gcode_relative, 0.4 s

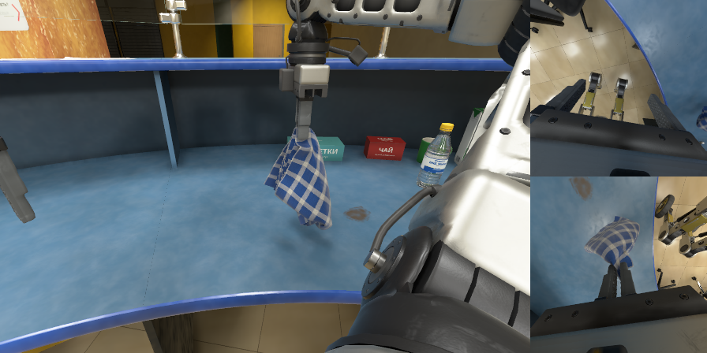R 299 -485 271, 0 0 -100, -66 75 0, 8. L 402 -32 272, 0 0 -100, 0 -100 0, 110. Camera 93 -74 408, 52 -72 -46, -81 -58 0

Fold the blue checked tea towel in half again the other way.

T1 G91 G1 X0.0 Y0.0 Z0.0 A0.0 B0.0 C0.0 S5.1
